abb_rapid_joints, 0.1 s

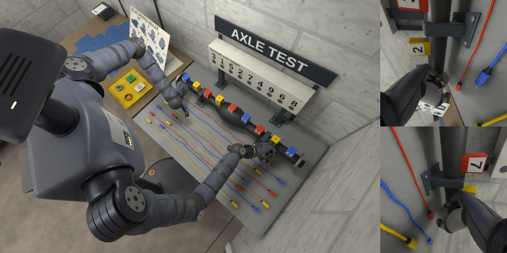R joints 18 11 -31 67 -37 -46 12, 614 -244 46, 30 -68 -67, 91 40 0, 11, tips 15 28 124, 15 64 125, 6 44 74, -10 41 66, -21 39 59. L joints 56 39 -120 95 15 -96 90, 402 364 54, -19 72 -67, -97 -26 0, 12, tips 15 -28 124, 15 -65 125, 6 -44 75, -10 -40 66, -21 -39 60. Torso joints 913. Base. Camera 270 -334 1027, 7 42 -91, 88 -46 -14
T_ROB_R: MoveAbsJ [18.0,10.8,-30.7,67.2,-37.0,-45.6,11.5], vmax, fine, tool0;
T_ROB_R: g_MoveTo 11.4;
T_ROB_R: Set_thumb [14.7,27.6,124.4];
T_ROB_R: Set_index [15.1,64.3,125.0];
T_ROB_R: Set_middle [6.3,43.8,74.4];
T_ROB_R: Set_ring [-9.6,40.5,65.8];
T_ROB_R: Set_little [-21.4,39.3,59.3];
T_ROB_L: MoveAbsJ [56.3,38.9,-120.4,94.7,14.9,-96.4,90.3], vmax, fine, tool0;
T_ROB_L: g_MoveTo 11.9;
T_ROB_L: Set_thumb [14.7,-27.6,124.5];
T_ROB_L: Set_index [15.1,-65.3,125.2];
T_ROB_L: Set_middle [6.3,-43.8,74.5];
T_ROB_L: Set_ring [-9.9,-39.9,66.2];
T_ROB_L: Set_little [-21.3,-39.1,59.8];
Set_torso [913.3];
Set_base [0.0,0.0,0.0];

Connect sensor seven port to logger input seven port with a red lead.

T_ROB_R: MoveAbsJ [18.2,10.4,-30.8,65.9,-37.8,-45.0,12.3], vmax, fine, tool0;
T_ROB_R: g_MoveTo 12.0;
T_ROB_R: Set_thumb [14.7,27.3,124.7];
T_ROB_R: Set_index [15.1,66.2,125.4];
T_ROB_R: Set_middle [6.4,43.7,74.8];
T_ROB_R: Set_ring [-9.7,40.5,65.9];
T_ROB_R: Set_little [-21.2,39.3,59.4];
T_ROB_L: MoveAbsJ [55.2,37.6,-120.8,91.8,15.0,-94.8,91.0], vmax, fine, tool0;
T_ROB_L: g_MoveTo 11.8;
T_ROB_L: Set_thumb [14.7,-27.4,124.7];
T_ROB_L: Set_index [15.1,-65.3,125.4];
T_ROB_L: Set_middle [6.2,-43.7,74.5];
T_ROB_L: Set_ring [-10.0,-39.9,66.2];
T_ROB_L: Set_little [-21.0,-39.2,59.9];
